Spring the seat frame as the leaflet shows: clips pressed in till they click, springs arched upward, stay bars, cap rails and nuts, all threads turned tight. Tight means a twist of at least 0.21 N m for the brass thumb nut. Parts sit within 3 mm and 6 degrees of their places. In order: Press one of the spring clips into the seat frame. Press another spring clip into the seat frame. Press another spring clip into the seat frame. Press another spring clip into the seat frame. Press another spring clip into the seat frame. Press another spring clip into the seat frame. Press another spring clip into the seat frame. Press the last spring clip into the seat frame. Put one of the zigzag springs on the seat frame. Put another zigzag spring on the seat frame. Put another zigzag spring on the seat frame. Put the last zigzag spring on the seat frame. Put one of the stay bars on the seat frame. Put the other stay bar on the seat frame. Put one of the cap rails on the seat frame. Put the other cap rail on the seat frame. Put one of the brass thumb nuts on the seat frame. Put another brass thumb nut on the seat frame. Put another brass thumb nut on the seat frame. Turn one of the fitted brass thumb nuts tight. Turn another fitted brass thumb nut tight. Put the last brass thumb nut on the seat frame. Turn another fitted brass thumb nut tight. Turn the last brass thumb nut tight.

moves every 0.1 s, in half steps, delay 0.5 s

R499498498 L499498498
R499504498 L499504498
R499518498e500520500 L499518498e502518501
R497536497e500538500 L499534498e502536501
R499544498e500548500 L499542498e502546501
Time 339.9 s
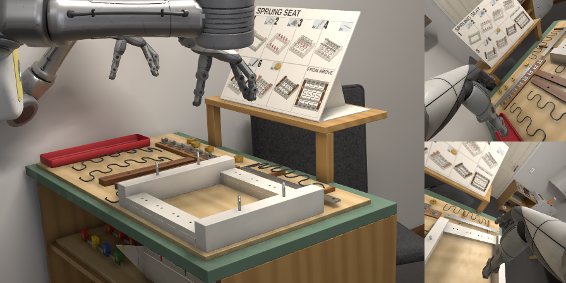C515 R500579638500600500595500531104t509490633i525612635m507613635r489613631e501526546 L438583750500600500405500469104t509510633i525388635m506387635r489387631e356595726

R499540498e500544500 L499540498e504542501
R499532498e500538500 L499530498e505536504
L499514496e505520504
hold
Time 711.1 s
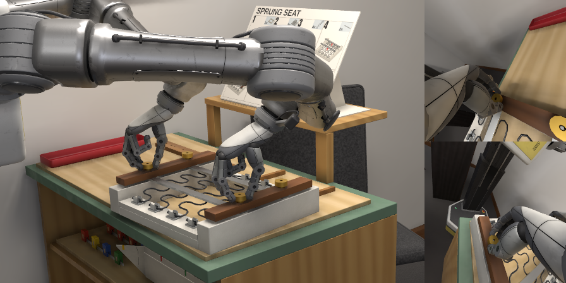C515 R506619590501600499402501521018t516533634i526567635m507568635r489546561e520542509 L454620651500600499598499479018t516467634i525433635m506432635r489454561e418522684

R498498501i499501500m500501500 Lt500501500m500499500
Rt500500499i500501500 Li500499500m500499500
Rt500498499i500503499m500504500 Lt500502500i500497500m500497500
Rt500498500 Lt500503500i500496500m500496500
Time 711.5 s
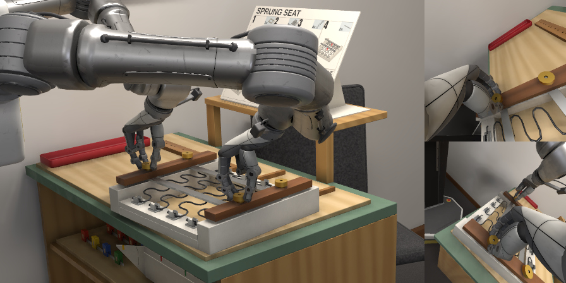C515 R506619590500600500425500566021t515531634i526568635m507569635r489546560e519540497 L454620651500600500576500435020t515468634i526432635m506431635r489455561e421521682

Rt500498500 Lm500498500
Ri500502500r500499503 Li500499500m500499500r500501503
R498498499500492500500t500500501i500502501r500499506 L498498501500492500500r500501506
R498498499501454498500m500500501r500499508 L498498501500454500500i500499500m501499500r500501508
R498498501499412498500r500499506 L498498501501412498500i500499500r500501506
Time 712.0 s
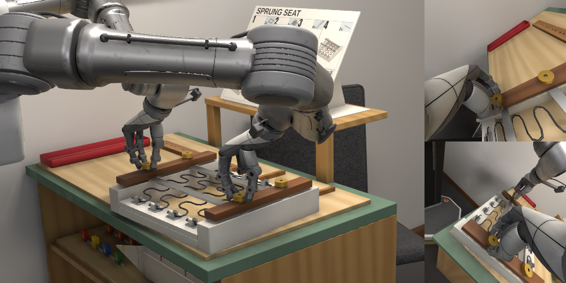C515 R506619590500600500425500566026t515529633i526570635m507571635r489545560e519540497 L454620651500600500575500434025t515471634i525429635m506429635r489455561e421520682

R497496503498392499500r500499505 L498498501500392500500r500500505e483514516
R496496505498386499500r500500503 L498498501498388499500
R496496501498386499500e502494613 L496496499498388499500r500500502e464510531
R494496498498386499500m500501500 L496496501498386499500
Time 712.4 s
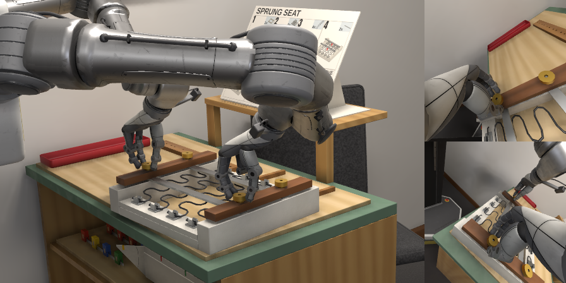C515 R506619590500600500421500562029t515528634i526573635m507573635r489544564e519541499 L453619651500600500579500439029t515473634i525427635m506427635r489456565e420521682

R494494498497386497500 L496496499498386499500e446502539
R496496499497386497500 L496500501498386499500
R498498499497386497500 L498498499498388499500e428492540
R498500499498386499500 L498500499498386499500
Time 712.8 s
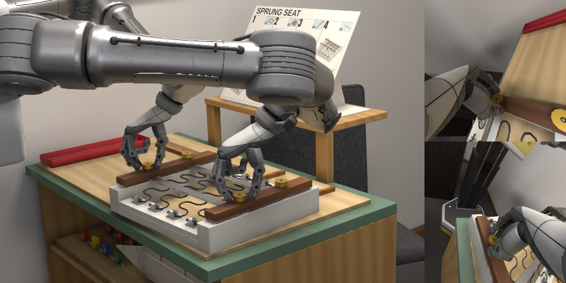C515 R507619590500600501401500489029t515528634i526574636m507573636r489543571e521542520 L454619651500600500599500511030t515473634i525426635m507426635r489456571e415523687

R498500499499386498500 L498500499501386498500e422474532
R499500498499394498500 L498500499499394498500
R499498498499432498500 L499496498499432498500e459474511
R499498498498474499500
